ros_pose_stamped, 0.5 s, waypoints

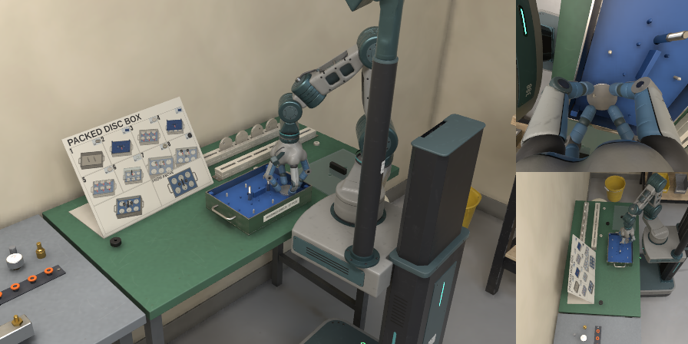R 312 8 59, -1 1 -100, 86 -50 -1, 42, tips 0 -32 157, 30 0 157, 0 29 156, -29 0 156. Base. Camera -650 1221 1022, 57 -64 -51, -74 -67 0
pose: {position: {x: 0.3119, y: 0.0077, z: 0.0593}, orientation: {x: -0.867, y: -0.498, z: 0.001, w: 0.005}}
gripper: {position: 0.0422}
thumb: {thumb_x: 0.0000, thumb_y: -0.0319, thumb_z: 0.1573}
index: {index_x: 0.0300, index_y: 0.0000, index_z: 0.1565}
middle: {middle_x: 0.0000, middle_y: 0.0293, middle_z: 0.1562}
ring: {ring_x: -0.0293, ring_y: 0.0000, ring_z: 0.1564}
base: {forward: 0.0000, left: 0.0000, turn_left: 0.000}

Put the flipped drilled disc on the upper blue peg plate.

pose: {position: {x: 0.3270, y: 0.0039, z: 0.0943}, orientation: {x: -0.870, y: -0.494, z: 0.001, w: 0.005}}
gripper: {position: 0.0487}
thumb: {thumb_x: 0.0000, thumb_y: -0.0325, thumb_z: 0.1574}
index: {index_x: 0.0336, index_y: 0.0000, index_z: 0.1577}
middle: {middle_x: 0.0000, middle_y: 0.0343, middle_z: 0.1579}
ring: {ring_x: -0.0338, ring_y: 0.0000, ring_z: 0.1578}
